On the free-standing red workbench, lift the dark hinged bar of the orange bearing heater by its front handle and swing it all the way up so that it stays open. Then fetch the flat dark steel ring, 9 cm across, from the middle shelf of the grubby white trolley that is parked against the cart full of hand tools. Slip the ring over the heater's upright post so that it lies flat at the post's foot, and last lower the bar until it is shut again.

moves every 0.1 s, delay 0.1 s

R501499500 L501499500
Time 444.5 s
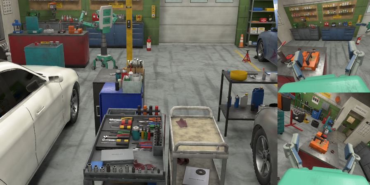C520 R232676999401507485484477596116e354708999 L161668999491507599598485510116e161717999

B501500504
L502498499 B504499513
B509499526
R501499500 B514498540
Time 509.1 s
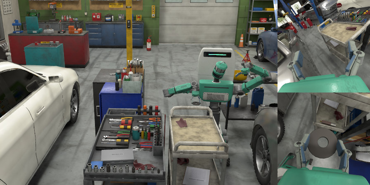C520 R654803999499571429400500502076e582795999 L760718993448526418420519557116e855741999

R501478502e500480499 L501478501e499480498
R500477501e500479500 L500478502e499479498
R500475501e500479499 L500476502e499478499
R500476501e500479499 L500476502e499478499
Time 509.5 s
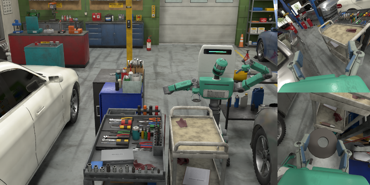C520 R654794999499571429400500502076e582786999 L760709993448526418420519557116e855732999

R501478502e500480500 L501478501e499479498
R500477501e500479500 L501478501e499479498
R500476501e500479499 L501478501e499479498
R500475501e501478499 L500476502e499478499
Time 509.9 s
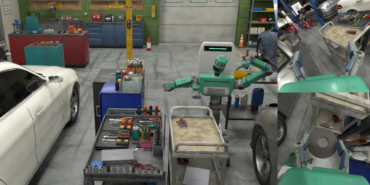C520 R654785999499571429400500502076e582777999 L760700993448526418420519557116e855723999

R501476501e500478499 L500476502e499478499
R501476501e501478499 L500476502e498478499
R501476502e500479499 L501477501e499479498
R500478502e500480500 L501478501e500480498
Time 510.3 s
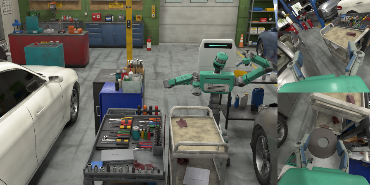C520 R654775999499571429400500502076e582768999 L760691993448526418420519557116e855714999

R500477501e500479500 L501477501e499479498
R500476501e500479499 L500477502e499479499
R501476501e501479499 L500478502e499479499
R501477502e500480499 L500478502e499479498
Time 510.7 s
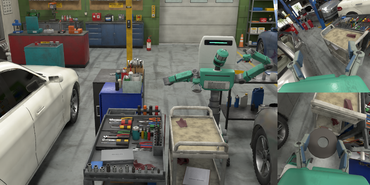C520 R654766999499571429400500502076e582759999 L760682993448526418420519557116e855705999

R500476501e500479499 L501476501e499479498
R500476501e500479500 L501476501e499479498
R500477501e500479500 L501477502e499479499
R501477502e500479499 L500478502e499479499
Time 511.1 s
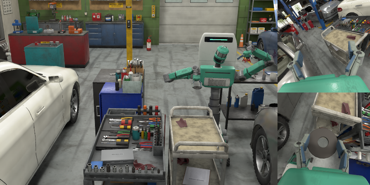C520 R654757999499571429400500501076e582750999 L760673993448526418420519557116e855696999

R501477502e500480499 L500478502e499479498
R501477502e500479499 L501478502e499479498
R500476501e500479499 L501477501e499479498
R500477501e500479500 L501478501e499479498
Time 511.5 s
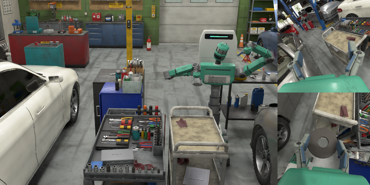C520 R654749999499571429400500501076e582741999 L760664993448526418420519557116e855687999

R501481501e500481500 L500481502e500480498
R501485502e500484500 L501485502e501483498
R500488502e500490500 L501488501e500488498
R500492501e500494500 L501493501
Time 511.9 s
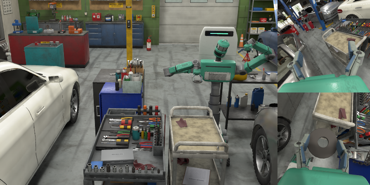C520 R654742999499571429400500501076e582734999 L760657993448526418420519557116e856680999

Re501498499
hold
hold
hold
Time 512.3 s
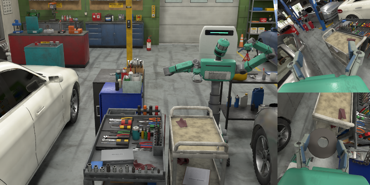C520 R654741999499571429400500502076e582734999 L760656993448526418420519557116e856679999

hold
B499500499
B498498493
B495496483
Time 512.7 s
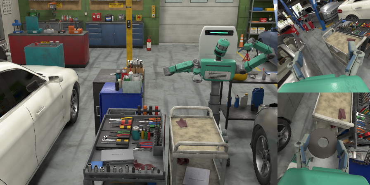C520 R653741999498571429400500502076e581734999 L759656993448526419420519557116e855679999

B492493473
B489490464
B487488455
B484486446
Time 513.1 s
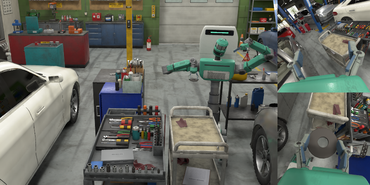C520 R640741999491571430401500512076e575734999 L742656996440526425426519565116e845679999

B482485438
B480483431
B478482426
B476481422
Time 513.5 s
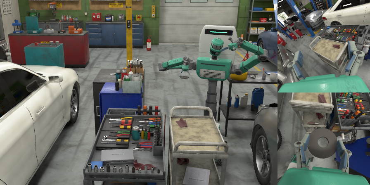C520 R618741999478571433405500531076e569734999 L708656999426526438440519578116e823679999

B475480418
B475480417
B475480416
B475480417
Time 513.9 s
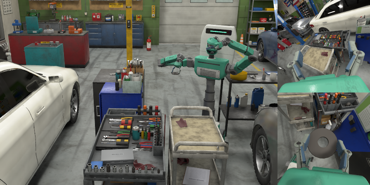C520 R599741999463571440415500553076e573734999 L672656999414526457461519590116e795679999

B475480419
B476481422
B478482426
B480483432
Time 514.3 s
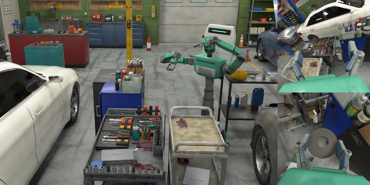C520 R591741999450571450430500571076e587734999 L642656999406526478482519597116e766679999

B482485440
B484487447
B487489456
R503497498 B490491464
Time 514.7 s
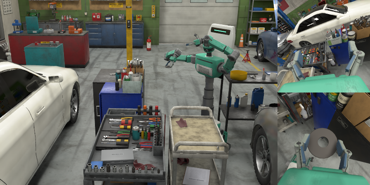C520 R592741999443571458442500581076e603734999 L627656999404526493498519598116e747679999

B493493475
B496496485
B499498493
B502497494
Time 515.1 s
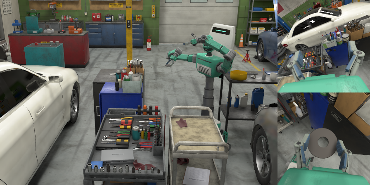C520 R593741999441571462446500584076e609734999 L622656999403526498503519598116e741680999

B505492490
B508486482
B511480474
B514475467
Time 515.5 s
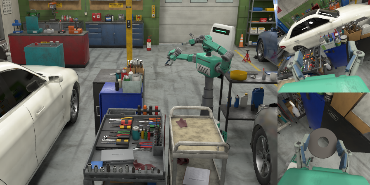C520 R589740999438571465450499587076e610734999 L613656999403526503508518598116e729679999

B517470461
B520465453
B522461447
B523457441
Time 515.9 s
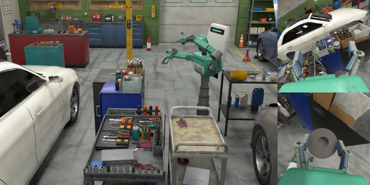C520 R579741999435571473462500593076e613734999 L588656999405526516521519596116e698679999

B525453436
B527449431
B529446427
B530442423
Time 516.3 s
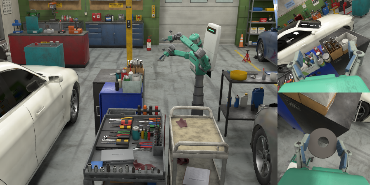C520 R572741999431571487481500598076e624734999 L559656999410526534539519590116e656679999

B532439419
B532437416
B533436414
B533434413
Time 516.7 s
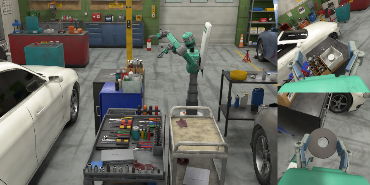C520 R575741999430571504505500600076e646734999 L536656999421526555560519578116e611679999

B533435413
B533435412
B533435413
B533435414
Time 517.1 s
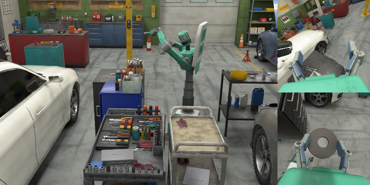C520 R589741999432571519527500596076e670734999 L528656999435526571576519563116e584679999

B532437416
B531439418
B530442422
B529444425
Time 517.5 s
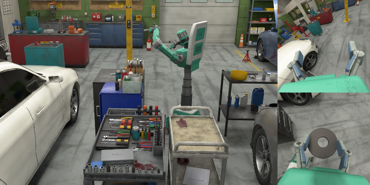C520 R616741999439571535550500587076e706734999 L535656999454526585588519543116e559679999

B527448429
B526451433
B524455440
B523459445
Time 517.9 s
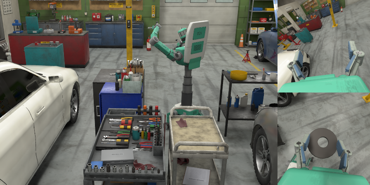C520 R651741999448571548568500574076e749734999 L555656999473526593596519522116e549679999

B520464451
B517469458
B514474464
L498498494 B512479471
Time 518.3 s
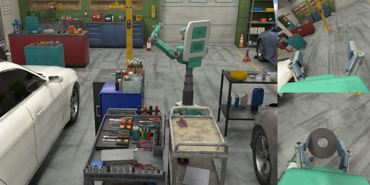C520 R674741999454571554577501564076e772734999 L572656999485526595598519510116e550679999

B509485478
B506490486
hold
hold
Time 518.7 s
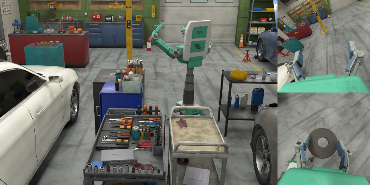C520 R683741999457571556579501561076e780733999 L579656999490526596598519505116e551680999

hold
hold
hold
hold
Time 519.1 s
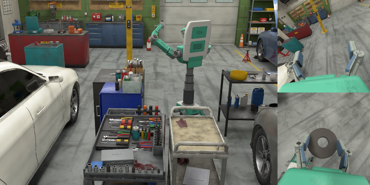C520 R682741999457571556579500561076e780734999 L577656999490526596598519505116e551679999

hold
hold
hold
hold
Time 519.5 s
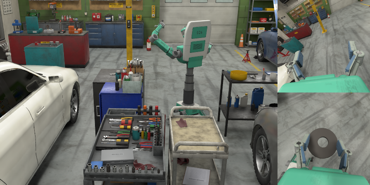C520 R682741999457571556579500561076e781734999 L578656999490526596598519505116e551679999

hold
B502500500
B506500500
B510500500
B513501500
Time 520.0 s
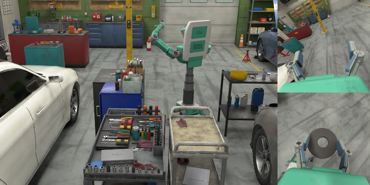C520 R681741999457571556579500561076e780734999 L577656999490526596598519505116e550679999

B516501500
B520501500
B524500501
B527501501
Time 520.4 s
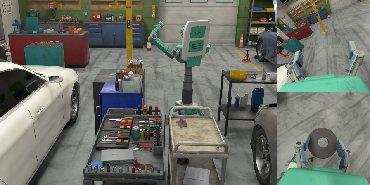C520 R677741999457571556579500561076e775734999 L573656999490526596598519505116e546679999

B530501500
B533501500
B537501501
B540501501
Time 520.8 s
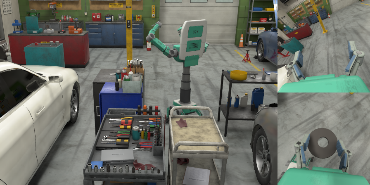C520 R670741999457571556579500561076e768734999 L565656999490526596598519505116e539679999

B543501500
B546502500
R501498499 B549502501
B552502501
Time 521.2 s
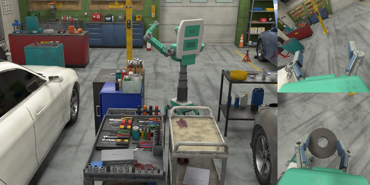C520 R660741999457571556579500561076e758734999 L555656999490526596598519506116e529679999

B554502501
B557502501
L500499499 B559502501
B562502501
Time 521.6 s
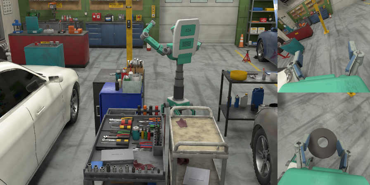C520 R647741999457571556579500561076e745734999 L543656999489526596598519506116e517679999

B564502501
B566502501
B567502501
B570502501
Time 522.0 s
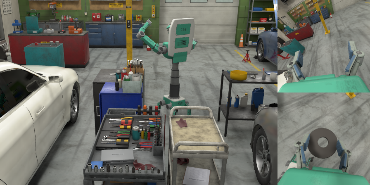C520 R634741999456571556579500562076e735734999 L530656999489526596598519506116e507679999

B571502501
B572503501
B574503501
B575503501
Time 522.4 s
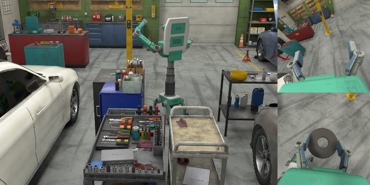C520 R616741999456571555579500562076e714734999 L512656999489526596598519506116e487679999

B577502501
B578502501
B579502501
B579503501
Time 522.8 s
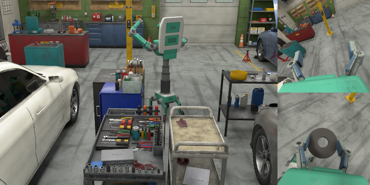C520 R598741999456571555578500562076e697734999 L494656999488526596598519507116e470679999

B579503501
B580503501
B579503502
B580503502
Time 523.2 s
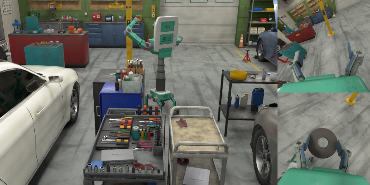C520 R580741999456571555578500562076e679734999 L476656999488526596598519507116e452679999

B580502501
B580502501
B579503501
B578503501
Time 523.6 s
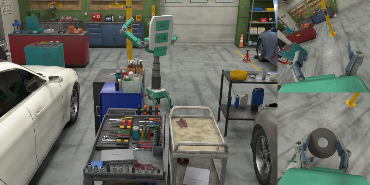C520 R562741999456571555578500563076e660734999 L458656999488526596598519507116e434679999

B577503501
B575503501
B575503501
B574502501
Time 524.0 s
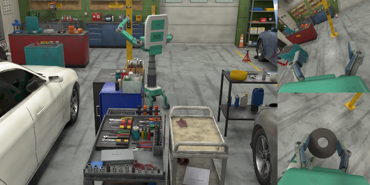C520 R544741999455571555578500563076e642734999 L440656999487526596598519508116e417679999

B572502501
B571502501
B569502501
B567502501
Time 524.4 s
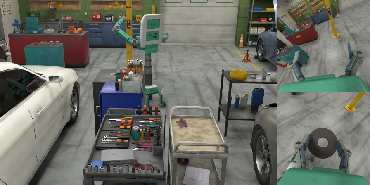C520 R527741999455571555578500563076e626734999 L424656999487526596598519508116e401679999

B565502501
B564502501
B561502501
B559503501
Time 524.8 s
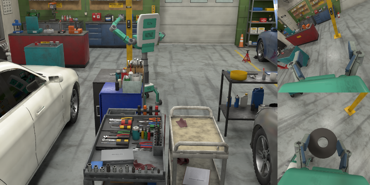C520 R512741999455571555577500563076e611734999 L409656999487526596598519508116e387679999

B557502501
B554502501
B550502501
B548502501
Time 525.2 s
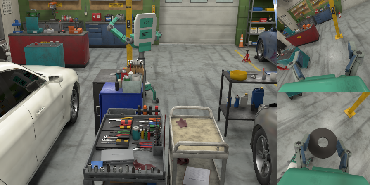C520 R499741999455571554577500564076e598734999 L396656999487526596598519509116e374679999

B545501501
B542501500
B539501500
B536501501
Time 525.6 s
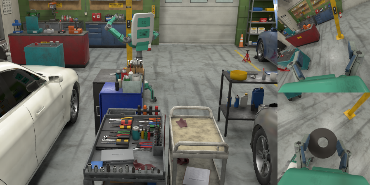C520 R489741999455571554577500564076e588734999 L386656999487526596598519509116e364679999

B533501501
B529501500
B526501500
B523501500
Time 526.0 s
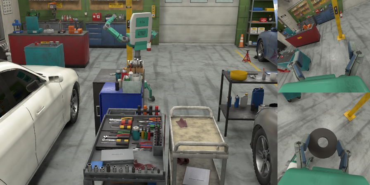C520 R482741999455571554577500564076e581734999 L379656999486526596598519509116e357679999

B520501500
B515500500
B512500501
B509500501
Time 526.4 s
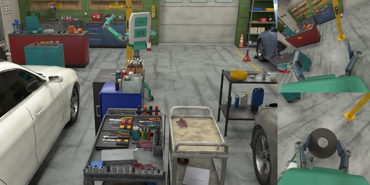C520 R478741999455571554577500564076e577734999 L375656999486526596598519509116e354679999

B505501500
hold
B502500500
B505500500
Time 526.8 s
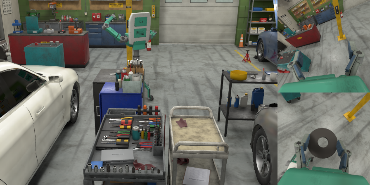C520 R478741999455571554577500564076e576734999 L375656999486526596598519509116e353679999

B509500500
B513500500
B517500500
B520501500
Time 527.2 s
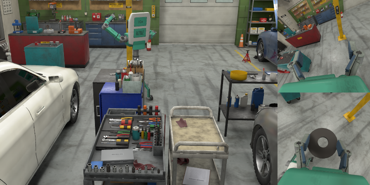C520 R475741999455571554577500564076e575734999 L372656999486526596598519509116e351679999

B523501501
B526501501
B530501500
B534501500
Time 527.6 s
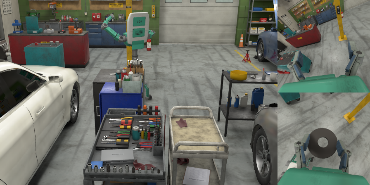C520 R469741999455571554577500564076e567734999 L366656999486526596598519509116e344679999

B537501500
B540502501
B543502501
B546502501
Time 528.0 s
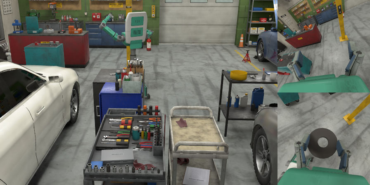C520 R459741999455571554577500564076e558734999 L357656999486526596598519509116e335679999

B549501500
B551502500
B554502501
B557502501
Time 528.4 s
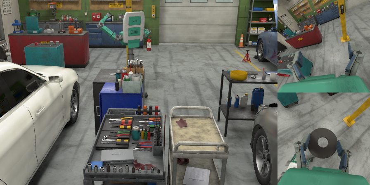C520 R447741999454571554577500564076e546734999 L345656999486526595598519509116e323679999

B559502501
B562502501
B565502501
B566502501
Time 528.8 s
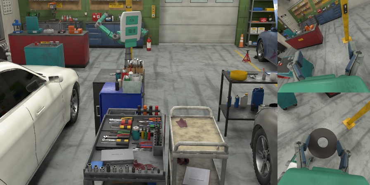C520 R432741999454571554576500564076e531734999 L330656999485526595598519510116e309679999

B568502501
B570502501
B572503501
B573503501
